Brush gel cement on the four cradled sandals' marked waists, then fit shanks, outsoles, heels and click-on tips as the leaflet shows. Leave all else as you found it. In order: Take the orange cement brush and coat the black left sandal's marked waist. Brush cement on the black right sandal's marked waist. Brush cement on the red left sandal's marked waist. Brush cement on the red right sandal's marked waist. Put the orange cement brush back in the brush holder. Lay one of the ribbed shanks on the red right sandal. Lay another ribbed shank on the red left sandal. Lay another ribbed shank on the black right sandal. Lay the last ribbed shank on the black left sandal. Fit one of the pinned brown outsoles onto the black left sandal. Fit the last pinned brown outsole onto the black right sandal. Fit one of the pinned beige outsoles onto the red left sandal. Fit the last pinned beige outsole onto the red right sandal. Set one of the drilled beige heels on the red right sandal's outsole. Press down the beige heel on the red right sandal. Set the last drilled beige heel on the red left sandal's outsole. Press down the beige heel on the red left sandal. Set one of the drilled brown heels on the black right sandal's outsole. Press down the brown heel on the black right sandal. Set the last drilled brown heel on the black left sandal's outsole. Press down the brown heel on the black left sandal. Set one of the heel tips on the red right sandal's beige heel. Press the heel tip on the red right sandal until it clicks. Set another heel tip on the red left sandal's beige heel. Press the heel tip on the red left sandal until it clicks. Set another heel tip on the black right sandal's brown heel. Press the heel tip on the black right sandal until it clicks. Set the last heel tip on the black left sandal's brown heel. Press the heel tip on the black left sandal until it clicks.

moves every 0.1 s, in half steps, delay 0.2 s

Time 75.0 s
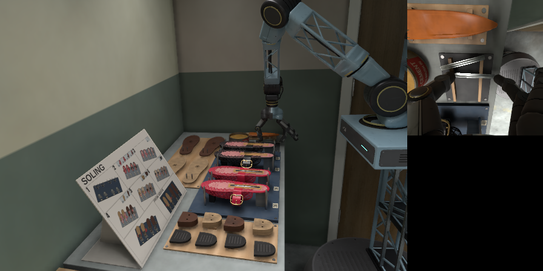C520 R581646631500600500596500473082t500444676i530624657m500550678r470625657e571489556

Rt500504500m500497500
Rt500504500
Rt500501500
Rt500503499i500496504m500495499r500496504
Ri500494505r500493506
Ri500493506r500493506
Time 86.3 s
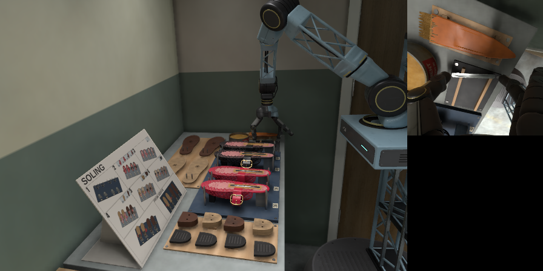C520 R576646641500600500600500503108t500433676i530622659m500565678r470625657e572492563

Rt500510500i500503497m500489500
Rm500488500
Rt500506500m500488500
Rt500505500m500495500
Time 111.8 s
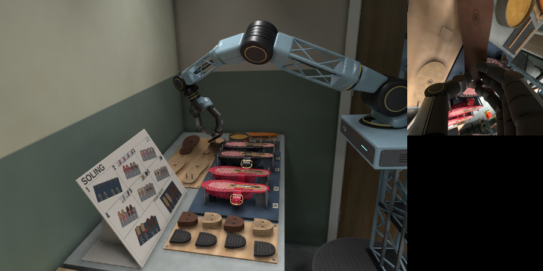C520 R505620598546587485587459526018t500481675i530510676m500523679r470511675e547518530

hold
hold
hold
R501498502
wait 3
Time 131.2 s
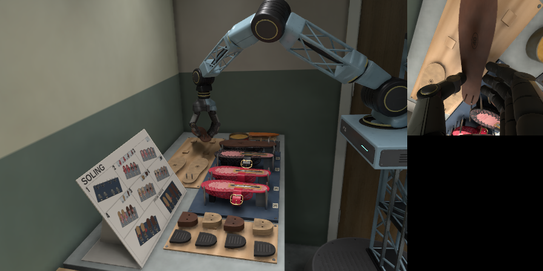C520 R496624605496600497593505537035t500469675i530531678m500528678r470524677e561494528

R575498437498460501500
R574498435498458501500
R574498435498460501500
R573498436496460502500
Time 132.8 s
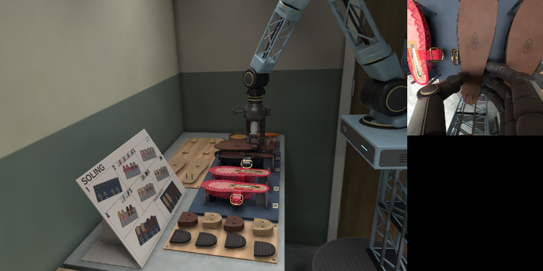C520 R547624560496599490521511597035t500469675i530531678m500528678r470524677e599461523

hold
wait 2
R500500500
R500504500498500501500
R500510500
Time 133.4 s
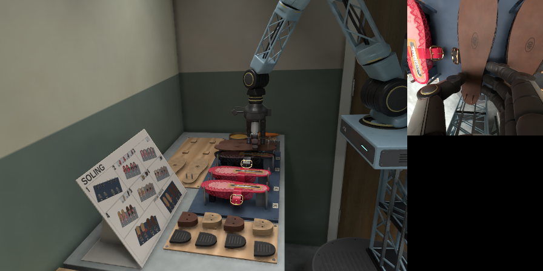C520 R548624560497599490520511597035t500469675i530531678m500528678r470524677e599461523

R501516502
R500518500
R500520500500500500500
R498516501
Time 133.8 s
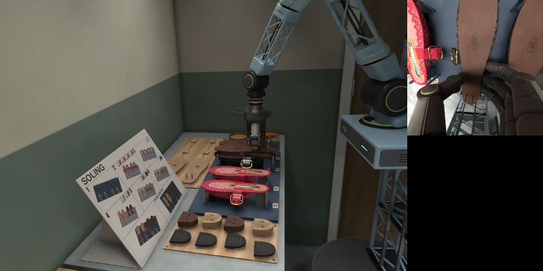C520 R548627560497599489520512597035t500469675i530531678m500528678r470524677e596462524

R498512501
R500506500
hold
hold
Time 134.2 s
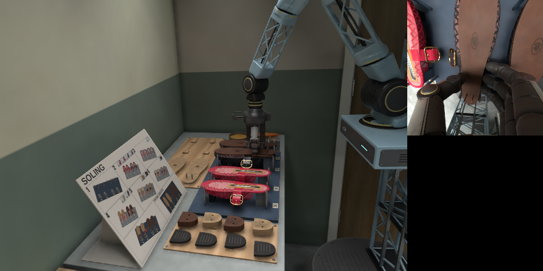C520 R547630560497599489520512597035t500469675i530531678m500528678r470524677e594464525

hold
Rt500510497i500495499m500495499r500497499
Rt500501500i500499500m500499500r500499500
Rt500499500i500501500m500501500r500501500
hold
Rt500499500i500501500m500502500r500502500
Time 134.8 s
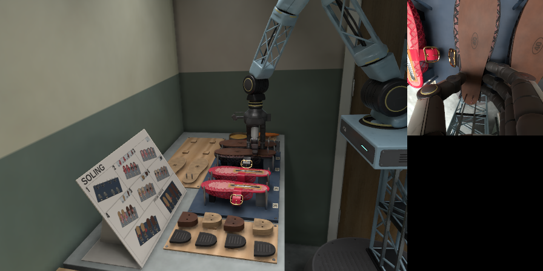C520 R547630560497599489520512597037t500468675i530531678m500528678r470524677e594464525

Ri500501500r500502500
Rt500495500i500505500m500506500r500508500
Rt500491500i500509500m500510500r500513500
Rt500488500i500512500m500512500r500515500
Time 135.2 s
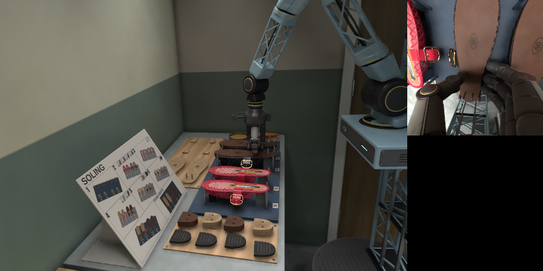C520 R547630560497599489520512597039t500467675i530532678m500530678r470527678e594464525

Rt500487500i500512500m500513500r500514500
Rt500486500i500512500m500512500r500513500
Rt500491500i500508500m500509500
Ri500503500
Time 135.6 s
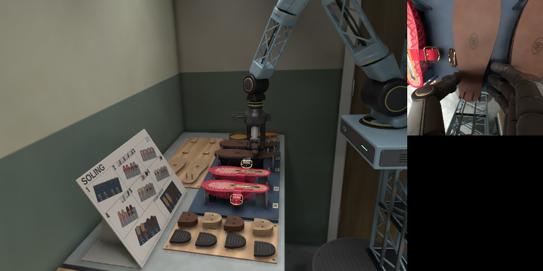C520 R547630560497599489520512597065t500455675i530545678m500543678r470543678e594464525

hold
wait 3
R500502500
hold
R500502500
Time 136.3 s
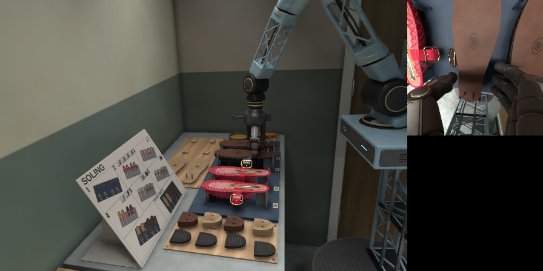C520 R547630560497599489520512597078t500448675i530550678m500550678r470549678e594464525

R500502500
R500504500
R500504500
R500504500
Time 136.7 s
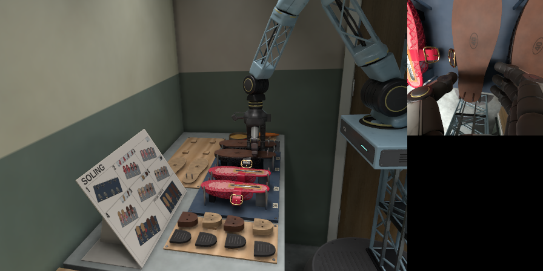C520 R547630560497599489520512597078t500448675i530550678m500550678r470549678e594464525

hold
R500502500
R500500500
R500494500
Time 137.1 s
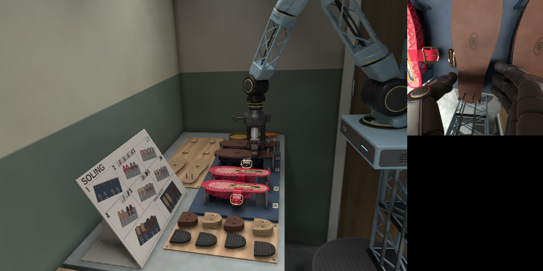C520 R547631560497599489520512597078t500448675i530550678m500550678r470549678e593464525

R500484500
R500470500
R498460501500502500500
R493450499500506500500
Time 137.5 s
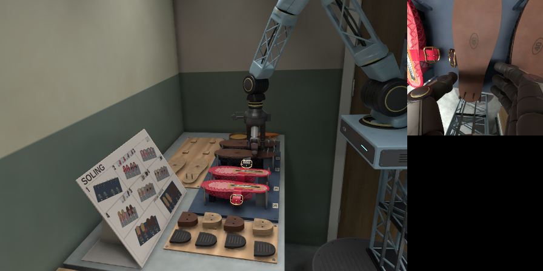C520 R547628560497599489520512597078t500448675i530550678m500550678r470549678e596463525

R480450497501512497500
R467456493501522497500
R452472491501530497500
R445486491501536497500
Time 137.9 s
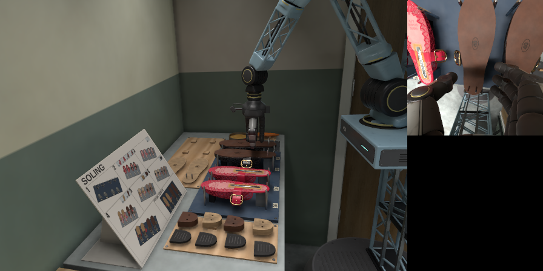C520 R544619560496599489529511595078t500448675i530550678m500550678r470549678e601460520

R441496491503538496500
R440500489503538496500
R440504489501538497500
R439506492502540499500
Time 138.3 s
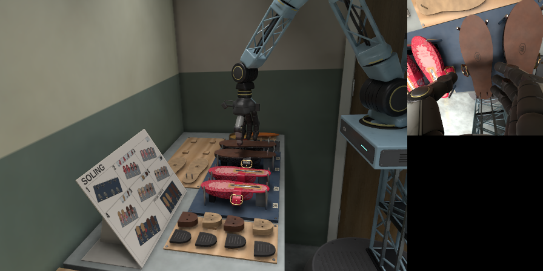C520 R532617558496600491552509585078t500448675i530550678m500550678r470549678e595463514

R439508492502540499500
R440508489502538499500
R441508491504538498500
R440508489504538498500
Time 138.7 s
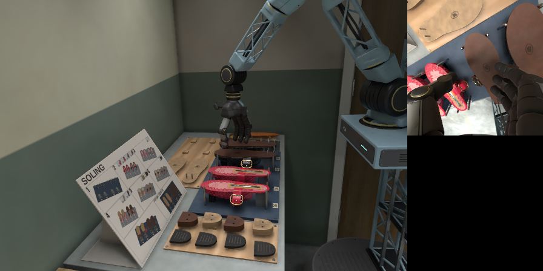C520 R520618556496600493573508567078t500448675i530550678m500550678r470549678e587469508

R442508488501540497500
R440508489502540499500
R442508493502540499500
R440508489502538499500
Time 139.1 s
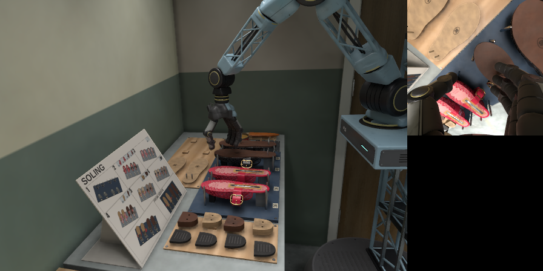C520 R508620554497600496589505545078t500448675i530550678m500550678r470549678e579477501

R440508489501538497500
R439508492502538499500
R440508489502540499500e463552465
R441508491504540498500e462554468
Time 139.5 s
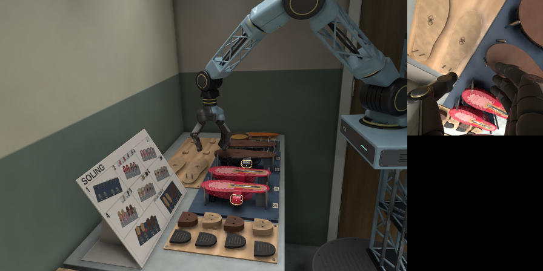C520 R496621552498600497598503519078t500448675i530550678m500550678r470549678e572486495

R440510489501538497500e463554472
R441510491502538499500e465550480
R446516493502534499500
R453526493502528499500
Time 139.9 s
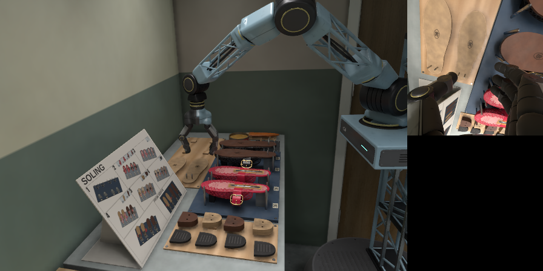C520 R484623550499600499600501492078t500448675i530550678m500550678r470549678e564497489

R468544495500520500500
R483562498500512500500
R495566498
R498558501501502502500
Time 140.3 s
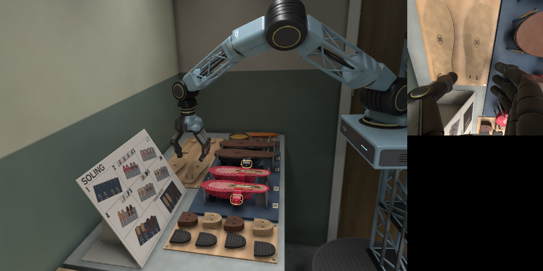C520 R477631549500600500597500476078t500448675i530550678m500550678r470549678e558506488

R500538500
R501518502
hold
hold
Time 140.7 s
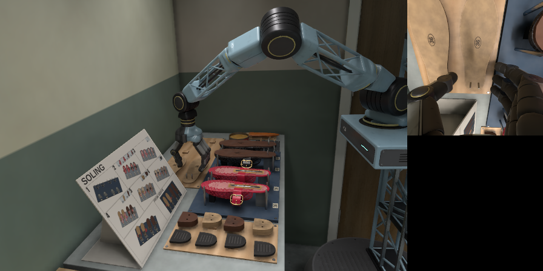C520 R477640548500600500597500475078t500448675i530550678m500550678r470549678e555511488

hold
R500502500
R500504500
R500504500
hold
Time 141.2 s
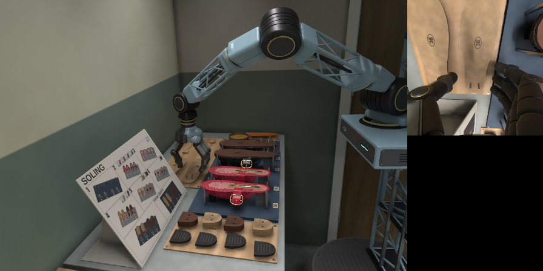C520 R477640549500600500597500475078t500448675i530550678m500550678r470549678e555511488

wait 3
R500502500t500503500i500497500m500497500r500497500
R502504499t500506500
R502512499500502500500t500502500i500499500m500499500r500499500
R502520499500504500500t500502500i500499500m500499500r500499500
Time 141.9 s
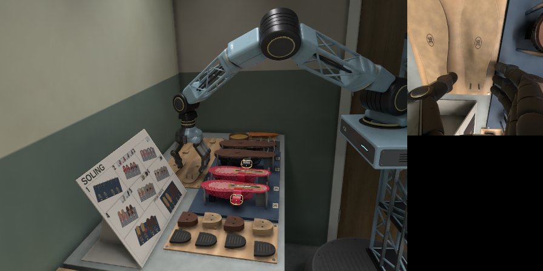C520 R477641549500600500597500475076t500449675i530549678m500549678r470549678e555511488

R502526499500504500500t500500501i500499500m500499500
R502526499
R502522499
R500520500i500499500
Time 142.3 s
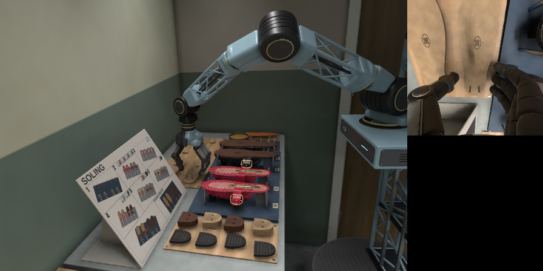C520 R477645548500600500596500473073t500451676i530548678m500547678r470547678e554513488

R500518500
R500514500
hold
hold
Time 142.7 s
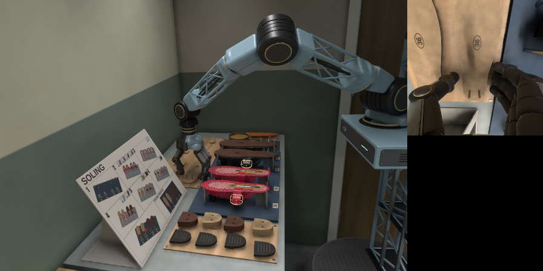C520 R477649548500600500596500473072t500451676i530547678m500547678r470547678e553515489

Rt500504499i500497500m500497500r500497500
R500500500t500507499i500493500m500493500r500493500
Rt500510499i500490500m500490500r500490500
Rt500512500i500493500m500488500r500488500
Rt500499500i500501500m500501500r500488500
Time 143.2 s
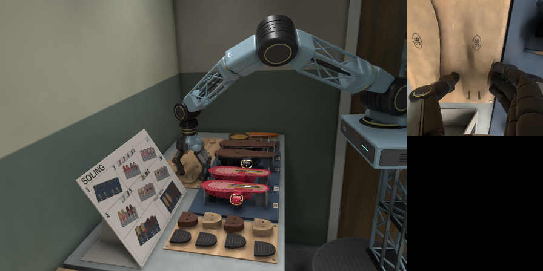C520 R477649548500600500596500473065t500455676i530545678m500543678r470544678e553515489

Rt500501500i500499500m500499500r500501500
Rt500509498i500495499m500496499r500499499
Rt500519496i500491498m500491498r500495498
Rt500524494i500488498m500488498r500490498
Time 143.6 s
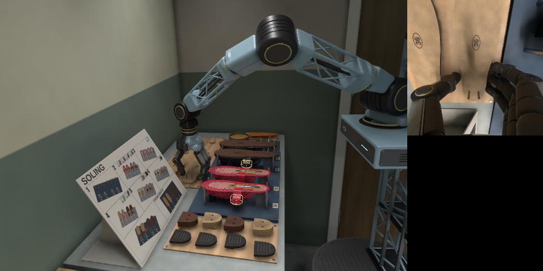C520 R477649548500600500596500473063t500455676i530544678m500541678r470538678e553515489

Rt500521495
Rt500521495i500487498m500487498r500488498
Ri500487498m500487498
Rt500520495i500487498m500487498r500488498
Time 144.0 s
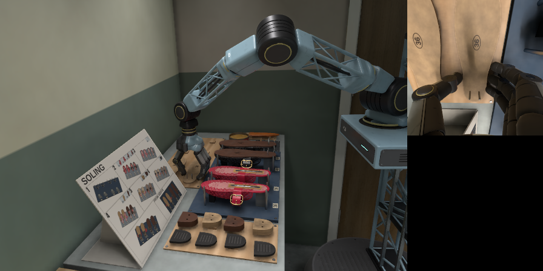C520 R477649548500600500596500473055t500461675i530541678m500539678r470536677e553515489

hold
hold
Rt500517496i500489499m500489499r500490499
R500504500t500518495m500489498
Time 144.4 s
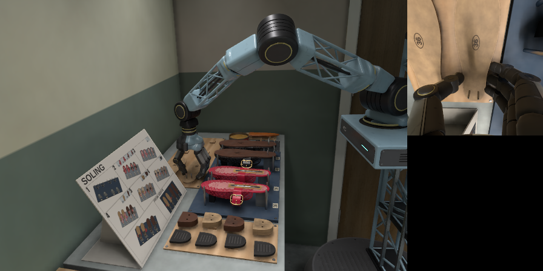C520 R477648548499600500596501473043t500467674i530537677m500534677r470531677e553515489

R501500502
R501494502m500490498r500491498
R501488502
R500482500
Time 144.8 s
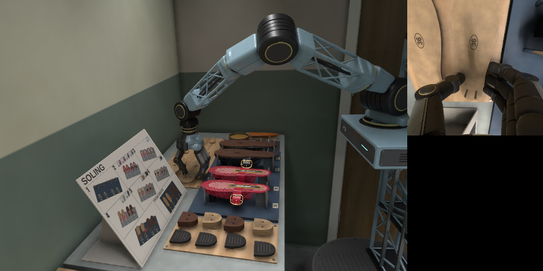C520 R477648548499600500596501473045t500466675i530536678m500534678r470531678e553514489

R500482500
R500486500
R500490500
hold
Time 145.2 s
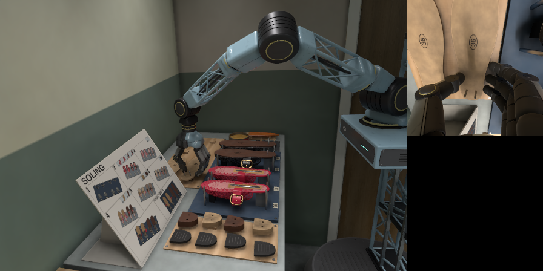C520 R477645549499600500596501473045t500465675i530537678m500534678r470531678e554513489

R500496500
R500498500
hold
hold
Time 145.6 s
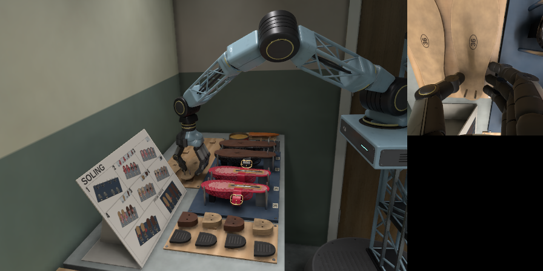C520 R477644549500600500596500473046t500465675i530537678m500534678r470531678e554512489

R500494500
R500486500
R504464498500498500500e511486492
R507444496500496500500
R519426492500488500500
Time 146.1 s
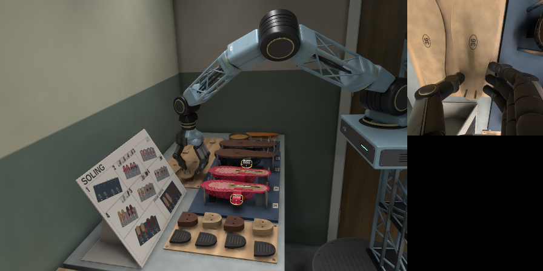C520 R477641548500600500596500474046t500465675i530537678m500534678r470531678e555511488

R529424487500478500500
R540436481498468501500
R549454476498464501500
R552476474497462499500
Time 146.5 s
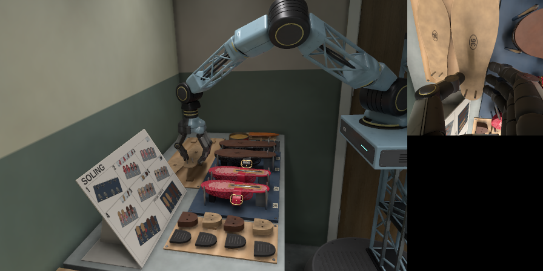C520 R483627546499600499599501487046t500465675i530537678m500534678r470531678e563499487

R554490473499460498500
R554498473498458501500
R553498476498458501500
R554496473498460501500
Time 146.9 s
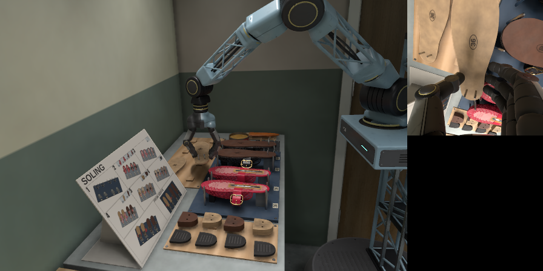C520 R493624540498600498599502515046t500465675i530537678m500534678r470531678e572489487

R552498474498460501500
R554500473498460501500
R555498475498460501500
R553500472497460499500
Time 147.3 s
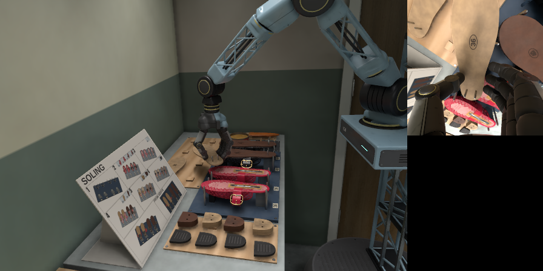C520 R504624535498600496591504542046t500465675i530537678m500534678r470531678e579480490

R554498473498460501500
R552500474498460501500
R555498475498460501500
R554498473498460501500
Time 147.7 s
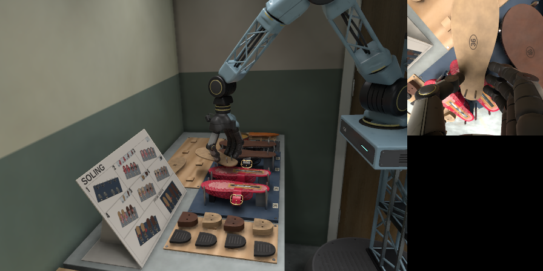C520 R514624530498600494575505566046t500465675i530537678m500534678r470531678e587473493

R552498474498460501500
R552498474498460501500
R552500474498460501500
R552500474497460499500
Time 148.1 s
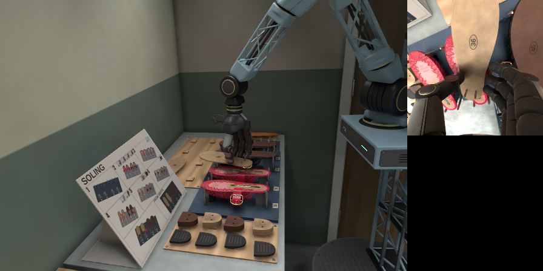C520 R525624525499600493554507584046t500464675i530537678m500534678r470531678e594467497

R550500475497462499500e527480508
R541500478498468501500
R532502483498474501500
R519502492
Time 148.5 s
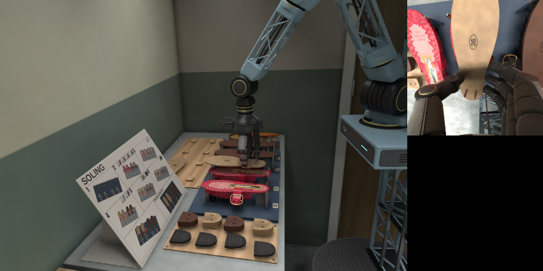C520 R535624520500600492530508595046t500464675i530537678m500534678r470531678e599463499

R508500498499494498500
R504500498
R502500499500500500500
hold
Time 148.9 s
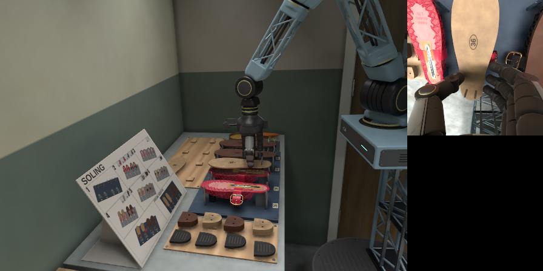C520 R537624518501600491523508597046t500464675i530537678m500534678r470531678e600462500

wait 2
R500500500
R499502498501500502500
R497508499
R497514499
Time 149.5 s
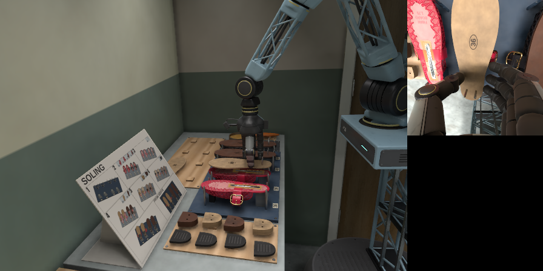C520 R537624518500600491524508597046t500464675i530537678m500534678r470531678e600462500

R498518501
R498518501
R500514500
R500512500
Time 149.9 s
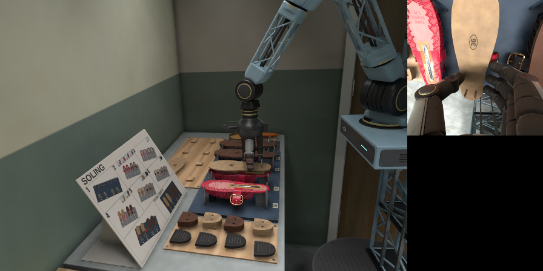C520 R537628518500600492523508597046t500464675i530537678m500534678r470531678e598464499

hold
hold
hold
hold
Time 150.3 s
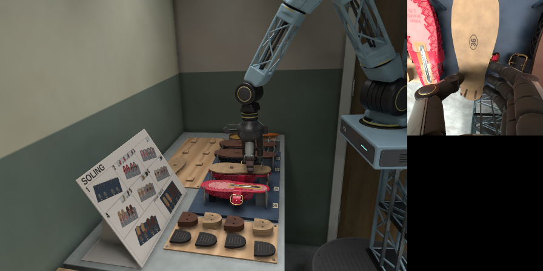C520 R537629518500600492524508597047t500464676i530537678m500534678r470531678e596464499

R500500500t500512497i500494499m500495499r500498499
Rt500496500i500505500m500507500r500510500
Rt500485500i500512500m500515500r500518500
Rt500482500i500513500m500516500r500519500
Rt500485500r500512500
Rt500493500i500504500m500505500
Rm500501500
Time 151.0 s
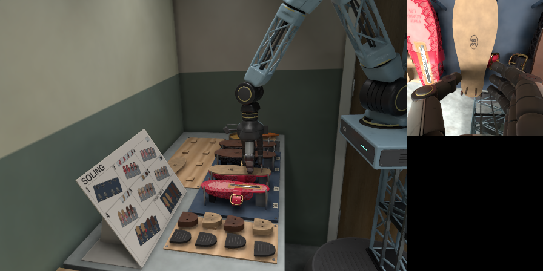C520 R537629518500600492524508597073t500452676i530548678m500548678r470548678e596464500

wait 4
R500502500
R500504500
R500506500
hold
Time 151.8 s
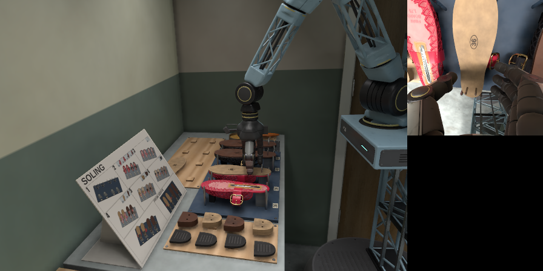C520 R537630518500600492523508597079t500448676i530550678m500550678r470550678e596465500

R501502502
R501496502
R500488500
R498474501
